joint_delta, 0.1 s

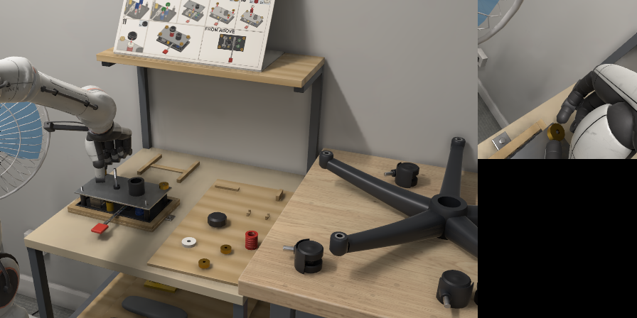R joints -7 3 117 25 30 -54, 604 143 56, 3 2 -100, 87 49 4, 16, tips 24 40 154, 25 93 156, 9 62 105, -14 57 94, -30 56 85. Torso joints 342. Base. Camera -494 -786 785, 81 39 -44, 43 -90 1

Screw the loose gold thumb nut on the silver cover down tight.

R499502499497502503499t500500500i501500500m500500500r500500500l500500500 B500500500
